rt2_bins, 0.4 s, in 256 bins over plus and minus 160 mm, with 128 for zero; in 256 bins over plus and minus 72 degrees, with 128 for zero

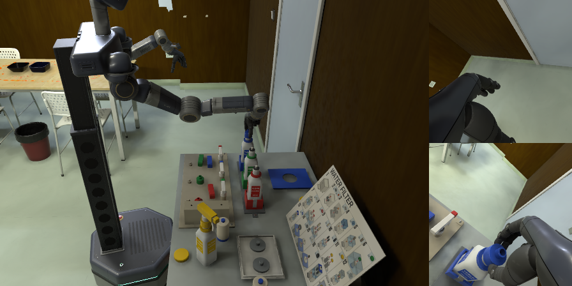R 623 -175 205, 0 1 -100, 16 99 1, 31, tips 15 24 124, 23 70 125, 7 69 125, -10 42 59, -21 41 53. L 412 500 313, 0 0 -100, -79 -62 0, 96, tips 15 12 123, 21 -106 124, 4 -106 125, -13 -107 122, -28 -104 102. Base. Camera 104 -1419 986, 23 82 -53, 96 -27 0

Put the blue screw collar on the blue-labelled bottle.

0 127 128 127 128 127 49 212 128 127 128 128 128 128 128 128 128 128 128 129 128 128 129 128 128 128 128 128 128 0 128 128 128 128 128 128 128 128 128 128 128 128 128 128 128 128 128 128
